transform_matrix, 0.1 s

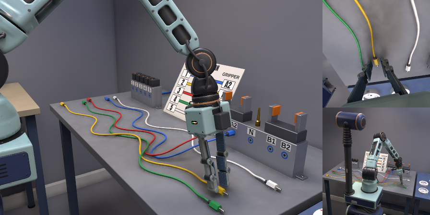R 476 -233 33, 3 -25 -97, 99 13 0, 30. Base. Camera 17 -694 422, 52 80 -31, 84 -54 0
matrix: -0.125 0.992 0.030 0.476 0.959 0.129 -0.252 -0.233 -0.254 -0.002 -0.967 0.033; gripper: 0.030
base: 0.000 0.000 0.000

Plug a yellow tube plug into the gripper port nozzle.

matrix: -0.126 0.992 0.032 0.476 0.959 0.130 -0.252 -0.234 -0.254 -0.001 -0.967 0.025
